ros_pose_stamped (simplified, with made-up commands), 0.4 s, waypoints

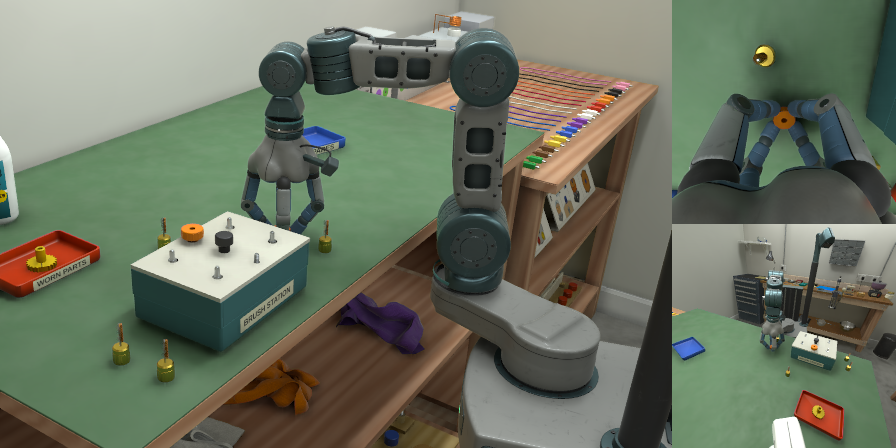R 503 -44 1079, 0 0 -100, 95 32 0, 22, tips 0 -20 157, 20 0 157, 0 21 157, -21 0 157. Base. Camera 151 1064 1653, 21 -87 -44, -97 -26 5
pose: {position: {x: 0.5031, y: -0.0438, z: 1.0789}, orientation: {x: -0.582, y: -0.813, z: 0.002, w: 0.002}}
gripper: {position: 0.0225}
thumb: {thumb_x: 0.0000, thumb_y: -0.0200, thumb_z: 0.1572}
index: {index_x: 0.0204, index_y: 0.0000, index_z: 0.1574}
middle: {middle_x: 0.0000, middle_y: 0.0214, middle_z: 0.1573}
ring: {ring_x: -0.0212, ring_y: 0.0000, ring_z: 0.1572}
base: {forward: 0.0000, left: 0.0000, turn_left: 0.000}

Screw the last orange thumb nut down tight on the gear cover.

pose: {position: {x: 0.5017, y: -0.0340, z: 1.1091}, orientation: {x: -0.503, y: -0.865, z: 0.002, w: 0.002}}
gripper: {position: 0.0075}
thumb: {thumb_x: 0.0000, thumb_y: -0.0052, thumb_z: 0.1493}
index: {index_x: -0.0020, index_y: 0.0000, index_z: 0.1452}
middle: {middle_x: 0.0000, middle_y: -0.0006, middle_z: 0.1459}
ring: {ring_x: -0.0004, ring_y: 0.0000, ring_z: 0.1461}
base: {forward: 0.0003, left: 0.0000, turn_left: 0.000}
